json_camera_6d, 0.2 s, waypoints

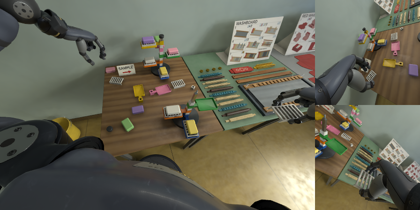R 454 23 374, 3 52 85, -12 -85 52, 53, tips 15 10 125, 23 78 126, 6 78 126, -10 43 56, -22 42 51. L -264 -200 457, 0 54 84, -54 71 -45, 37, tips 15 -21 124, 24 -73 126, 6 -73 126, -10 -40 66, -22 -39 59. Base. Head 18 57. Camera 1376, 0 -54 -84
{"right": {"position": [0.454, 0.023, 0.374], "rotation": [-0.992, 0.121, -0.036, -0.122, -0.845, 0.520], "gripper": 0.053, "thumb": [0.015, 0.010, 0.125], "index": [0.023, 0.078, 0.126], "middle": [0.006, 0.078, 0.126], "ring": [-0.010, 0.043, 0.056], "little": [-0.022, 0.042, 0.051]}, "left": {"position": [-0.264, -0.200, 0.457], "rotation": [0.839, 0.460, -0.291, -0.545, 0.706, -0.453], "gripper": 0.037, "thumb": [0.015, -0.021, 0.124], "index": [0.024, -0.073, 0.126], "middle": [0.006, -0.073, 0.126], "ring": [-0.010, -0.040, 0.066], "little": [-0.022, -0.039, 0.059]}, "base": [0.000, 0.000, 0.000], "head": [0.314, 1.001]}

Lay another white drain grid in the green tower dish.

{"right": {"position": [0.408, 0.023, 0.413], "rotation": [-0.991, 0.127, -0.037, -0.128, -0.850, 0.510], "gripper": 0.037, "thumb": [0.017, 0.030, 0.122], "index": [0.023, 0.070, 0.124], "middle": [0.006, 0.069, 0.123], "ring": [-0.010, 0.043, 0.056], "little": [-0.022, 0.042, 0.052]}, "left": {"position": [-0.263, -0.201, 0.457], "rotation": [0.839, 0.460, -0.291, -0.545, 0.705, -0.454], "gripper": 0.037, "thumb": [0.015, -0.021, 0.124], "index": [0.024, -0.073, 0.126], "middle": [0.006, -0.073, 0.126], "ring": [-0.010, -0.040, 0.066], "little": [-0.021, -0.039, 0.059]}, "base": [0.000, 0.000, 0.000], "head": [0.314, 1.001]}
